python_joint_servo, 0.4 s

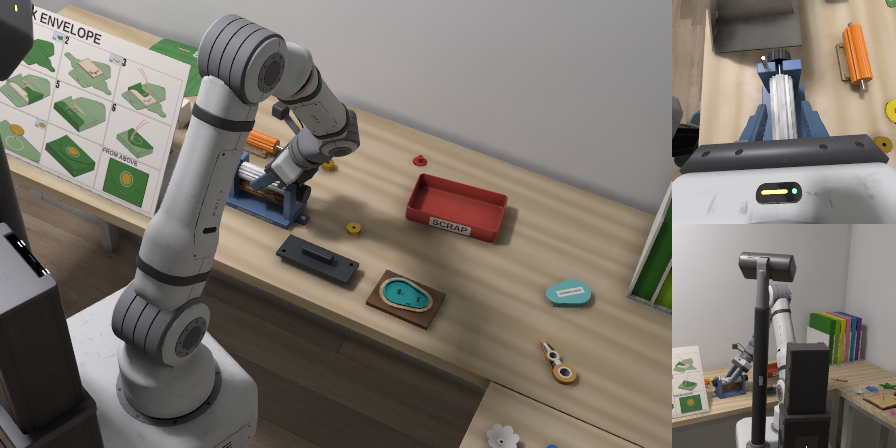R joints -13 24 121 52 55 44, 441 234 74, -22 61 -76, 94 35 0, 46. Torso joints 401. Base. Camera -347 -748 1205, 50 50 -70, 74 -67 6
arm.servo_j([-0.225, 0.413, 2.105, 0.899, 0.965, 0.775])
arm.gripper.move(0.046)
torso.move(0.401)
base.move(0.000, 0.000, 0.000)

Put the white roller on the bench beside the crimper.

arm.servo_j([-0.228, 0.410, 2.105, 0.894, 0.958, 0.781])
arm.gripper.move(0.018)
